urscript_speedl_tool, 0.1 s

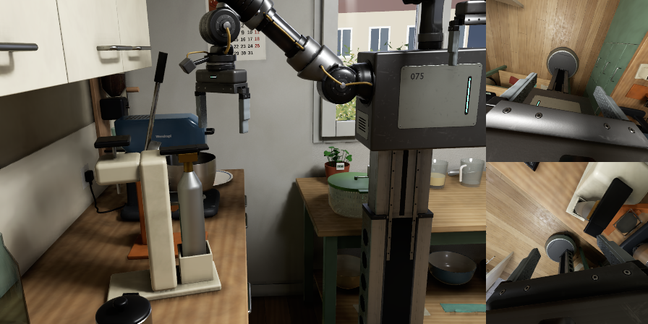R -52 162 919, -2 100 0, -79 -1 61, 109. L 521 41 941, 0 100 0, -100 0 -1, 110. Camera 568, -1 26 96, 100 4 0

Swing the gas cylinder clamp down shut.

speedl(in_tool([-0.076, -0.062, -0.099, 0.00, 0.00, 0.00]), a=5) # right
rq_move(2) # right
speedl(in_tool([0.000, 0.000, 0.000, 0.00, 0.00, 0.00]), a=5) # left
rq_move(0) # left
